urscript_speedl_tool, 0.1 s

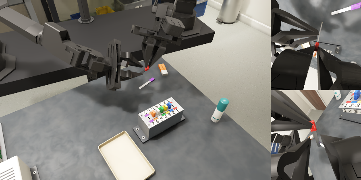R 9 418 472, 81 50 29, 1 48 -88, 24. L 38 387 463, -25 83 -49, 93 35 11, 6. Camera 534, 0 74 68, 100 1 0

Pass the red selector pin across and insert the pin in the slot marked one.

speedl(in_tool([-0.006, -0.024, -0.159, 0.05, -0.37, -0.62]), a=5) # right
rq_move(163) # right
speedl(in_tool([-0.042, 0.027, -0.009, -0.46, -0.14, -0.09]), a=5) # left
rq_move(255) # left
